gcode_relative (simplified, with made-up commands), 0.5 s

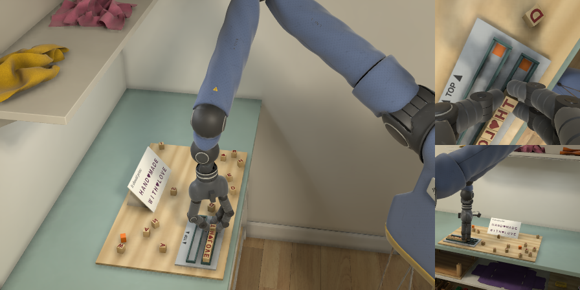R 533 -467 850, -6 3 -100, -99 16 7, 6, tips 0 -16 176, 15 8 176, -15 17 179. Base. Camera 1017 576 1920, -36 -74 -57, -90 43 1

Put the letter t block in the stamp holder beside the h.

G91 G1 X0.4 Y1.0 Z-2.2 A0.0 B0.0 C0.0 S0.0
M100 (thumb) 0.0 -2.0 1.7
M100 (middle) 0.0 1.2 0.1
